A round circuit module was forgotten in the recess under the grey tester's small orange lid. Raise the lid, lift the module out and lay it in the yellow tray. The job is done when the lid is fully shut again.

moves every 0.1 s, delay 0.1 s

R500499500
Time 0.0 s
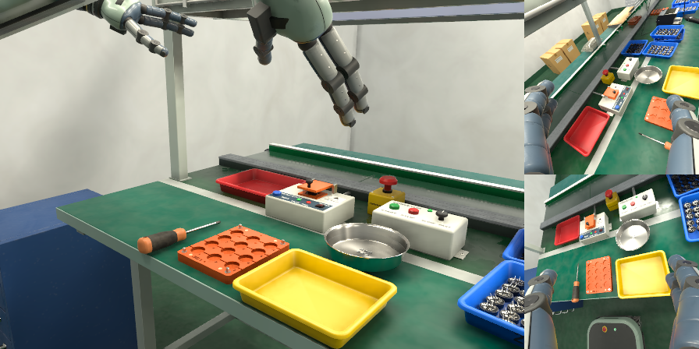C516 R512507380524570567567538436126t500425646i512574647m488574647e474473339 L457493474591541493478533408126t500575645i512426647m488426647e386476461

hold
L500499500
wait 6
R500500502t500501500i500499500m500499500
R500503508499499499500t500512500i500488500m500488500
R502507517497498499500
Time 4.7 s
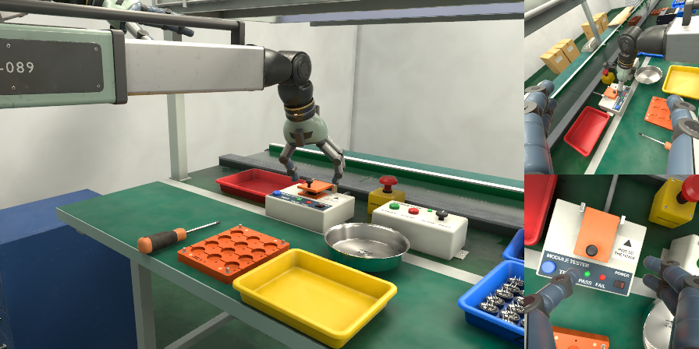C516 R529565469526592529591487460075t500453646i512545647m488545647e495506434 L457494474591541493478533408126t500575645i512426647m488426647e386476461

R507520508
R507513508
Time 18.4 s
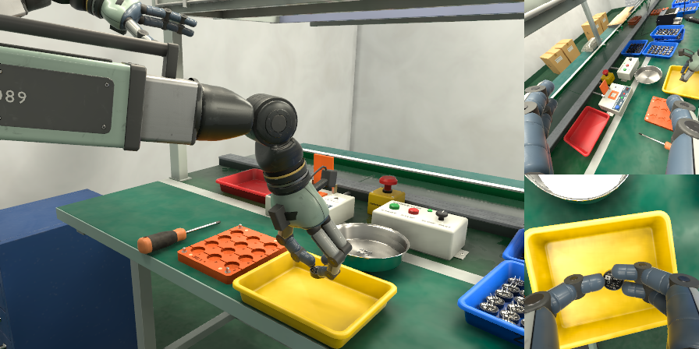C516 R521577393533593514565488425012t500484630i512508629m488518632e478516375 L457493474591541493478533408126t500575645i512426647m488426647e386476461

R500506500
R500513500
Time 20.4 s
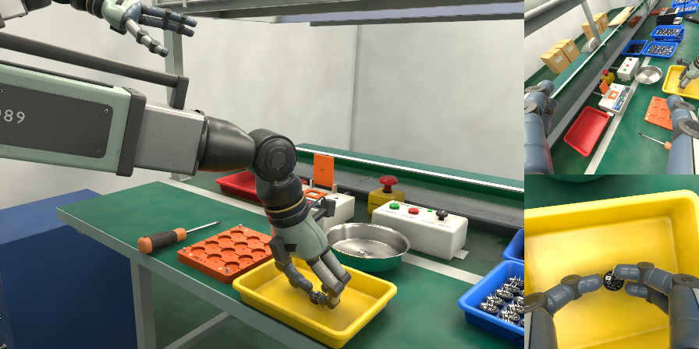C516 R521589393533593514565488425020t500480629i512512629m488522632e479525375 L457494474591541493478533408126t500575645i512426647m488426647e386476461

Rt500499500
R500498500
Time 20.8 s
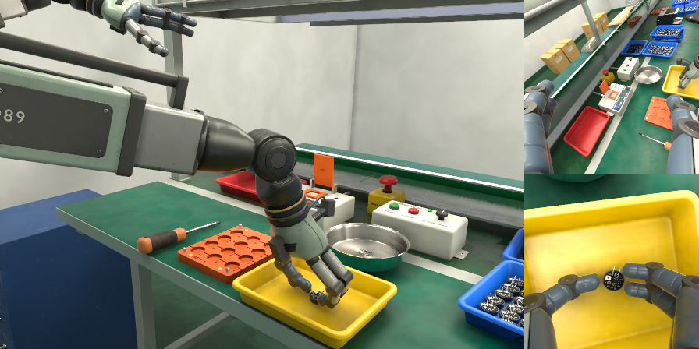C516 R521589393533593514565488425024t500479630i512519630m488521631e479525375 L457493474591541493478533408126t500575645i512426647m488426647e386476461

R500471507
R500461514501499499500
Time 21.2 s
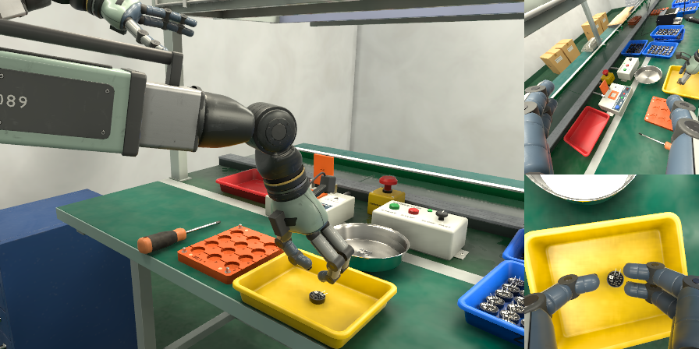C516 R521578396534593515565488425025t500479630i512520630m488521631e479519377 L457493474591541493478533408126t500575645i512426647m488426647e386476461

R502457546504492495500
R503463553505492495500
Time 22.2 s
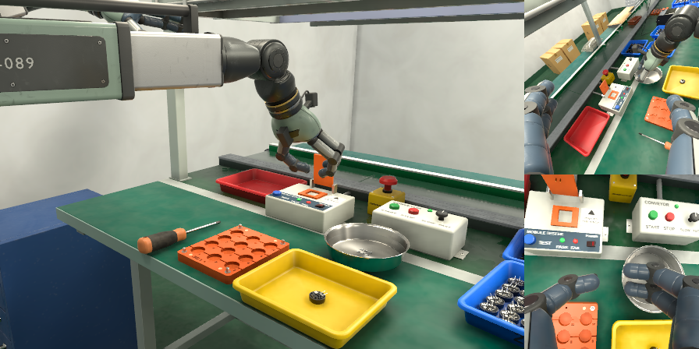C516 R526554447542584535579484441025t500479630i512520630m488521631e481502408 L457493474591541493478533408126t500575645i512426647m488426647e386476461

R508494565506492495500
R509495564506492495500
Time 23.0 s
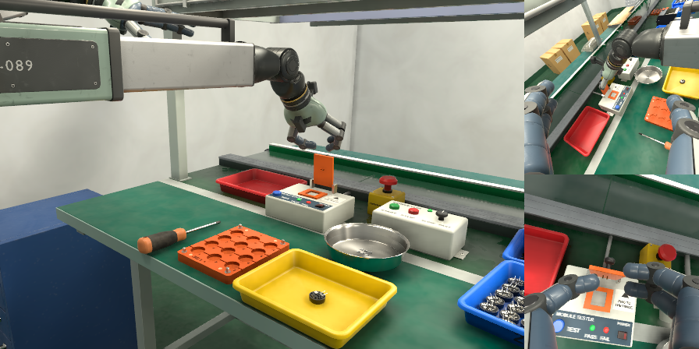C516 R536552488544575549586480452025t500479630i512520630m488521631e491505439 L457494475591541493478533408126t500575645i512426647m488426647e386476461

R514515518501500500500
R509518511
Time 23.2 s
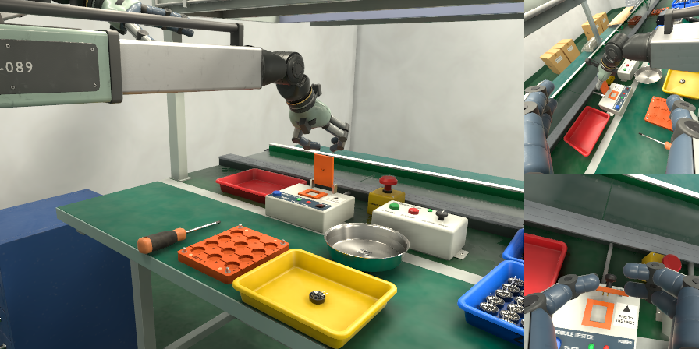C516 R539554493544575549586480453025t500479630i512520630m488521631e494506444 L457494475591541493478533408126t500575645i512426647m488426647e386476461

R505516505
R502512502
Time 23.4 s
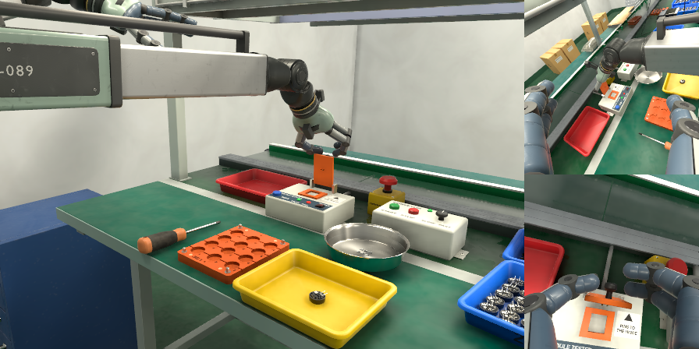C516 R540558495544575549586481453025t500479630i512520630m488521631e496509446 L457494475591541493478533408126t500575645i512426647m488426647e386476461

hold
R500503499
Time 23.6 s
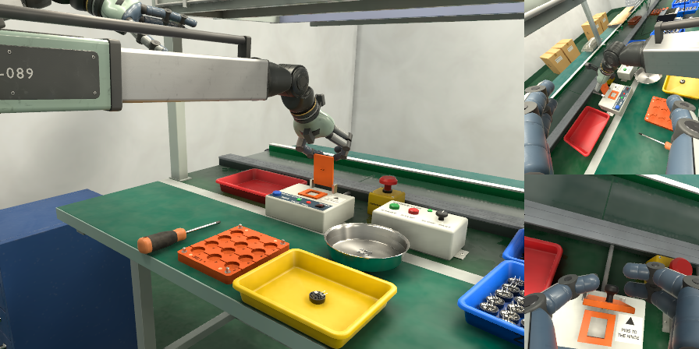C516 R541560495544575549586481452025t500479630i512520630m488521631e497512447 L457494475591541493478533408126t500575645i512426647m488426647e386476461

hold
hold
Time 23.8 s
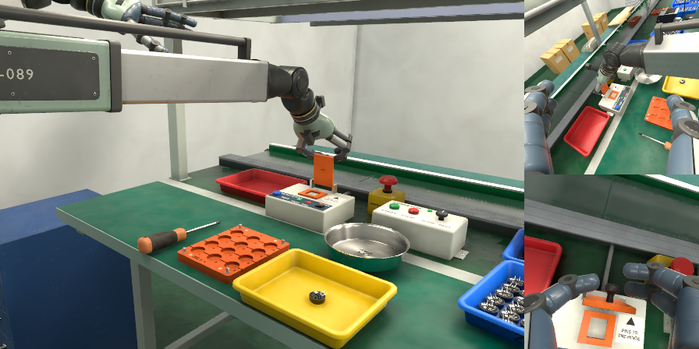C516 R541560495544575549586481452025t500479630i512520630m488521631e497512447 L457494475591541493478533408126t500575645i512426647m488426647e386476461

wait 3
R496498496498500501500
R493498492497500503500
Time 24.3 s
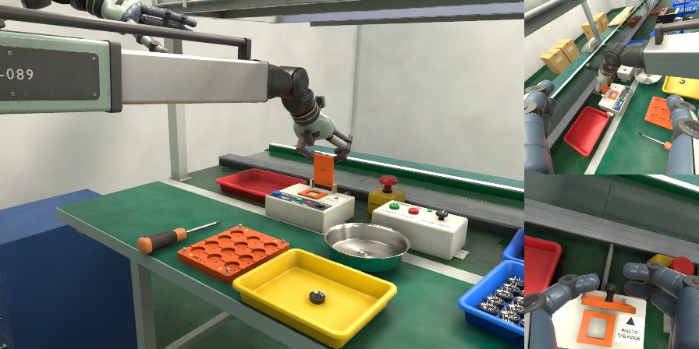C516 R541560495544575549586481452025t500479630i512520630m488521631e497512447 L457494475591541493478533408126t500575645i512426647m488426647e386476461

R488498487494500505500
R485501482493500507500
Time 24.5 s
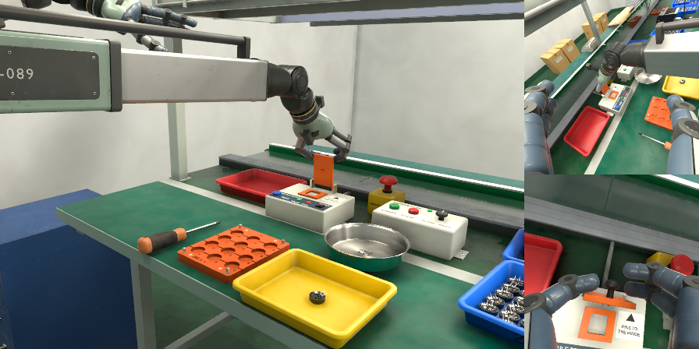C516 R540560494543576548586481453025t500479630i512520630m488521631e496512446 L457494475591541493478533408126t500575645i512426647m488426647e386476461

R482505480491500508500
R482510479490500508500
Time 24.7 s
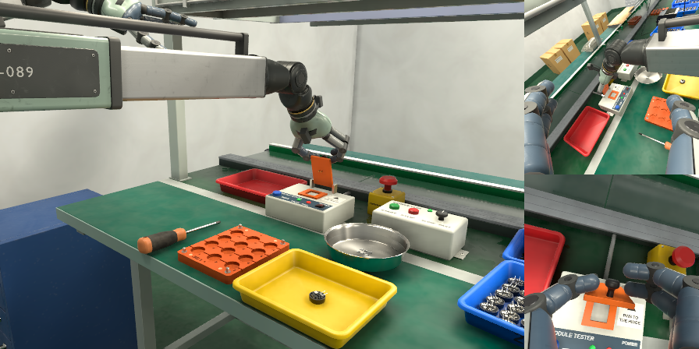C516 R537560491540580545587482454025t500479630i512520630m488521631e496510445 L457494475591541493478533408126t500575645i512426647m488426647e386476461

R484514481490500508500
R486517484491500508500
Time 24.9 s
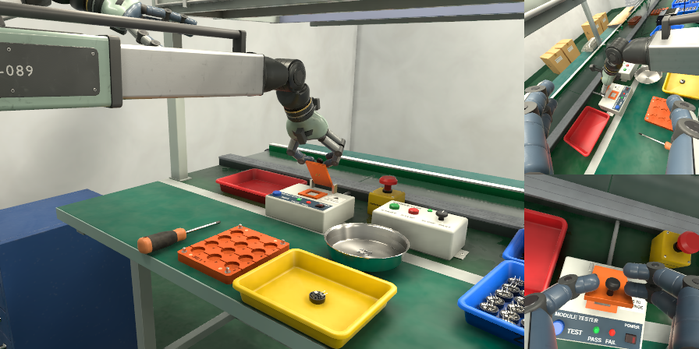C516 R534562487536584540588484454025t500479630i512520630m488521631e495509444 L457494475591541493478533408126t500575645i512426647m488426647e386476461

R489517488492500507500
R492516491494500506500
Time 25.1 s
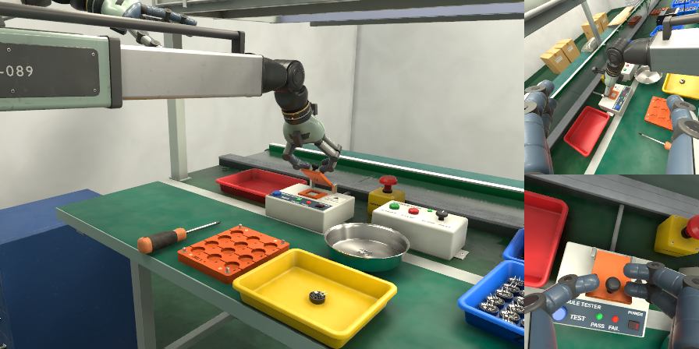C516 R531565484532588535588486455025t500479630i512520630m488521631e494510444 L457494475591541493478533408126t500575645i512426647m488426647e386476461

R495513494496500504500
R497511496
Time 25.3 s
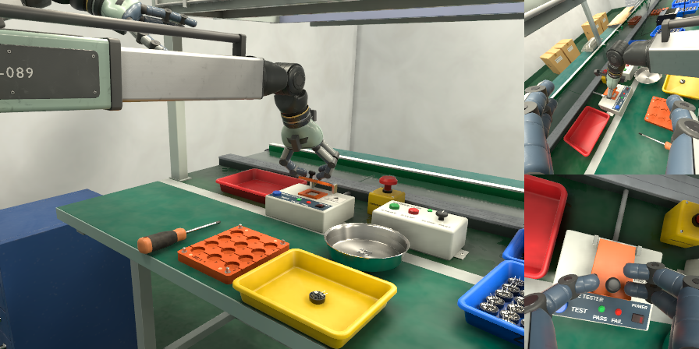C516 R529568482528590532589488456025t500479630i512520630m488521631e495511445 L457494475591541493478533408126t500575645i512426647m488426647e386476461

R498507497
R499504498499500500500
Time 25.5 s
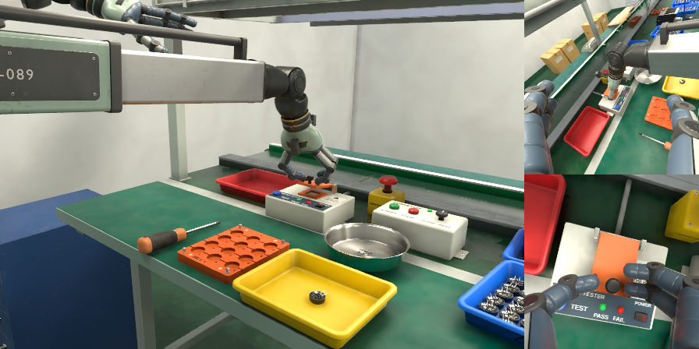C516 R529570481527591530589488456025t500479630i512520630m488521631e495513445 L457494475591541493478533408126t500575645i512426647m488426647e386476461

R499502499
hold
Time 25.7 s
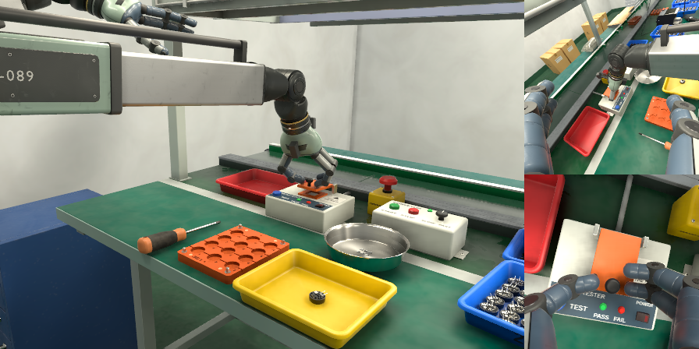C516 R528572481527592530589488456025t500479630i512520630m488521631e495514444 L457494475591541493478533408126t500575645i512426647m488426647e386476461

R499501500
R499501500
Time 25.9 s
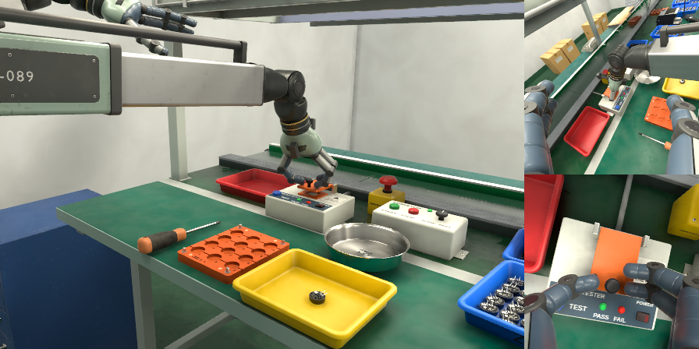C516 R528572481527592530589488456025t500479630i512520630m488521631e495514445 L457494475591541493478533408126t500575645i512426647m488426647e386476461

R500502500
hold
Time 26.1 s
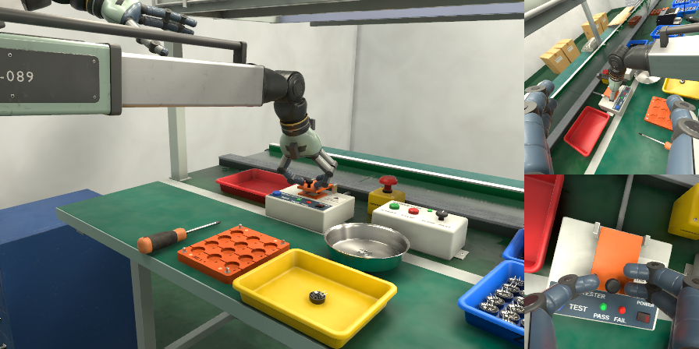C516 R528572481527592529589488456025t500479630i512520630m488521631e495514445 L457494475591541493478533408126t500575645i512426647m488426647e386476461

R500501499
R499502499m500499500
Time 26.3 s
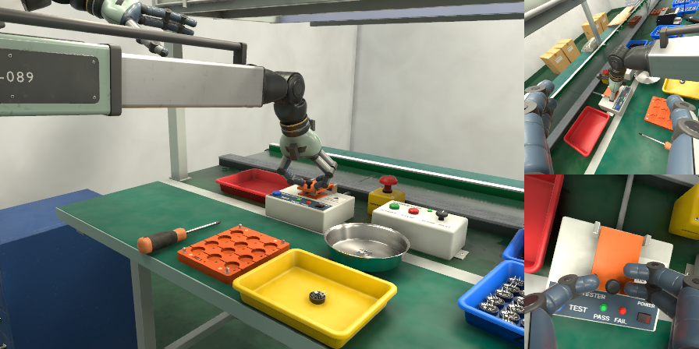C516 R528573481527592529589488456025t500479630i512520630m488521631e495514445 L457494475591541493478533408126t500575645i512426647m488426647e386476461

hold
hold
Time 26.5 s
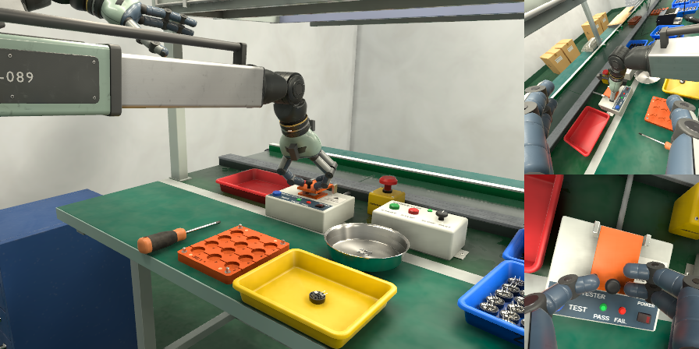C516 R528573481527592530589488456024t500479629i512520630m488520630e495515444 L457493474591541493478533408126t500575645i512426647m488426647e386476461

R499495499t500494500i500506500m500506500
R499487499t500484502i500513502m500515502
R497475497
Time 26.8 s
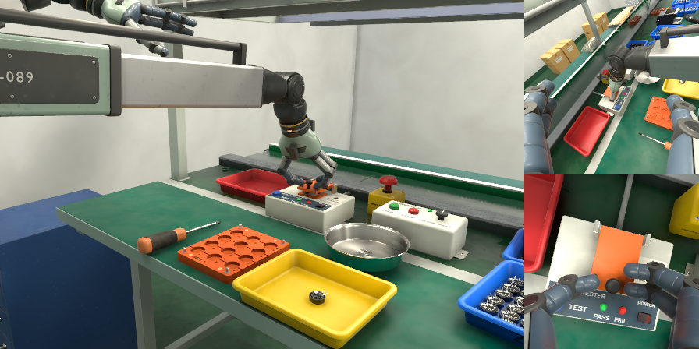C516 R528573481527592529589488456026t500478629i512521630m488521630e495514444 L457494474591541493478533408126t500575645i512426647m488426647e386476461

R494466493t500492501m500508501
R490462488t500499500i500503500m500502500
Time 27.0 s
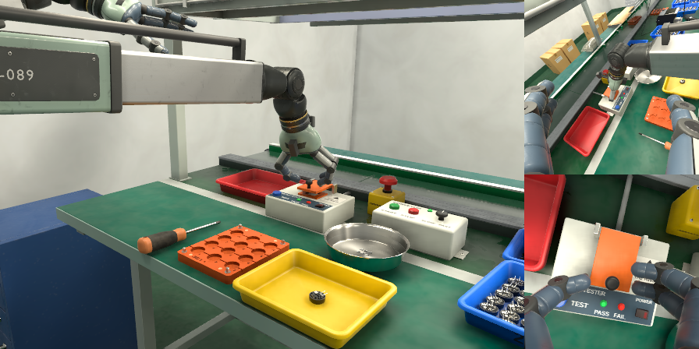C516 R528569480527592530589488456047t500466631i512530632m488532632e494511444 L457494475591541493478533408126t500575645i512426647m488426647e386476461

R487462484
R485467483m500499500
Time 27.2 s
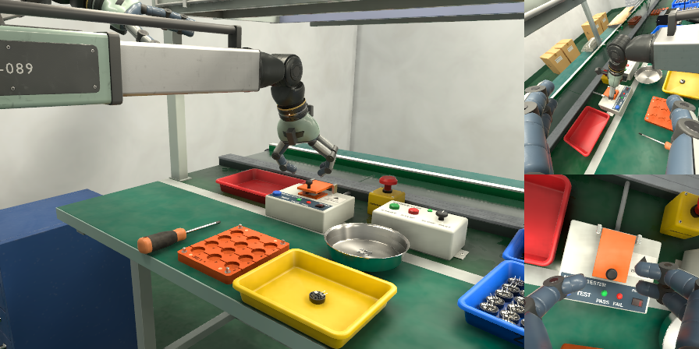C516 R527565479527592530589488456052t500464631i512532632m488534632e493506442 L457494475591541493478533408126t500575645i512426647m488426647e386476461

R485473483t500501500
R488481486
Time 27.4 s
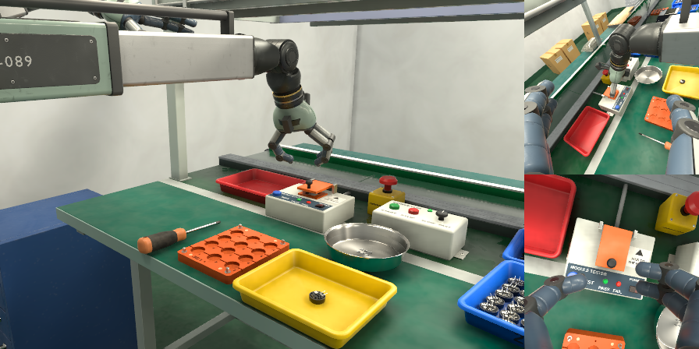C516 R524556475527592530589488456051t500465631i512533632m488534632e490501439 L457494475591541493478533408126t500575645i512426647m488426647e386476461

R491487490
R495493494
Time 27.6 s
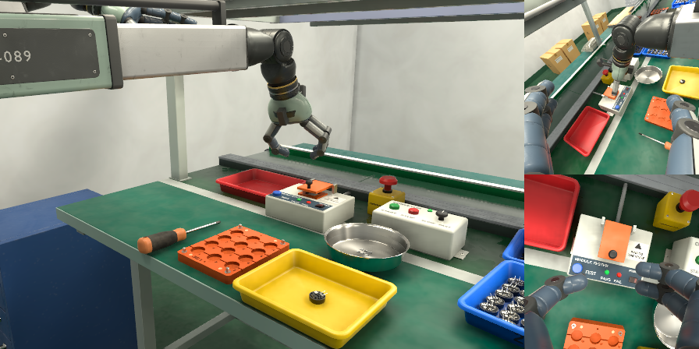C516 R521553473527592530589488456050t500466631i512533632m488533632e487497436 L457494475591541493478533408126t500575645i512426647m488426647e386476461

hold
hold
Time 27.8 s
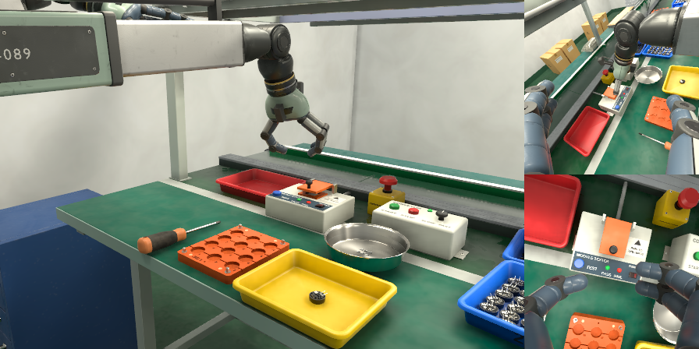C516 R520552472527592530589488456050t500466631i512533632m488533632e486496435 L457494475591541493478533408126t500575645i512426647m488426647e386476461

hold
hold
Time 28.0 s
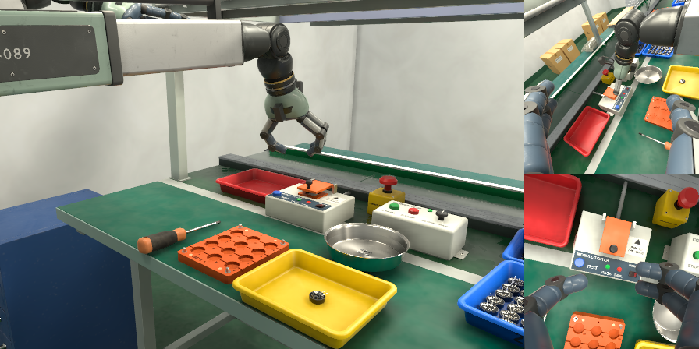C516 R520551471527592530589488456050t500466631i512533632m488533632e486496435 L457494475591541493478533408126t500575645i512426647m488426647e386476461

hold
hold
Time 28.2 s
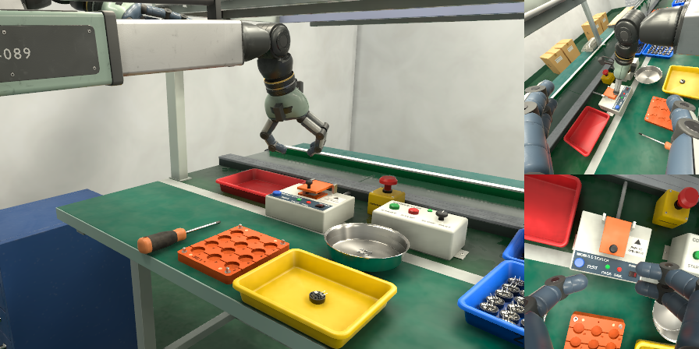C516 R520551471527592530589488456050t500466631i512533632m488533632e486496435 L457494475591541493478533408126t500575645i512426647m488426647e386476461

hold
hold
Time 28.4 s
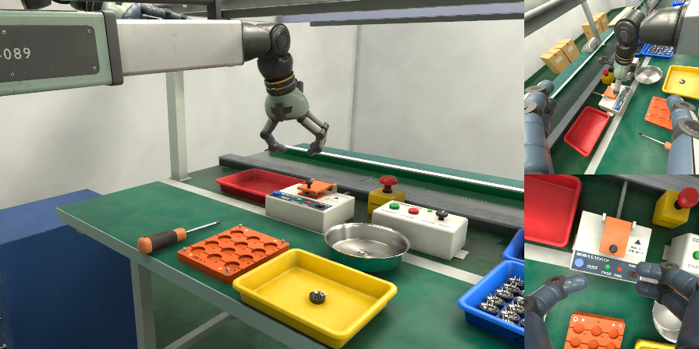C516 R520551471527592529589488456050t500466631i512533632m488533632e486496435 L457494475591541493478533408126t500575645i512426647m488426647e386476461

hold
hold
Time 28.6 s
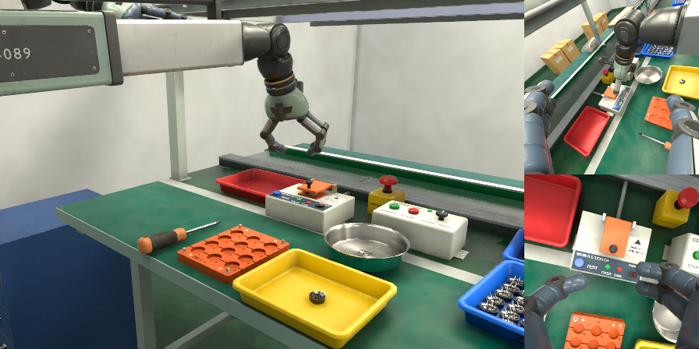C516 R520551471527592529589488456050t500466631i512533632m488533632e486496435 L457494475591541493478533408126t500575645i512426647m488426647e386476461

done
